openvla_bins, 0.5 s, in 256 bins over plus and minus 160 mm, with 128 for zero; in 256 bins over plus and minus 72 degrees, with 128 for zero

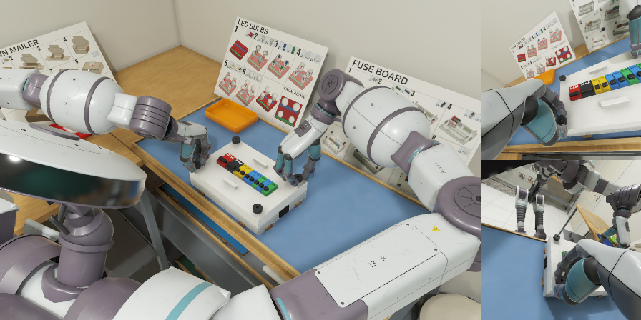R 156 43 1062, 8 76 64, -95 26 -20, 15, tips 22 40 152, 34 75 154, 9 76 154. L -127 9 1126, 3 76 65, -44 59 -67, 15, tips 21 -40 152, 34 -77 154, 9 -75 153. Camera 824, -6 -76 -65

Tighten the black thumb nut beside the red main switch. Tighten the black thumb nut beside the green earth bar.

128 128 128 133 198 187 0 128 128 128 128 128 128 128 128 128 129 128 129 133 184 176 2 128 128 128 128 128 128 128 128 128
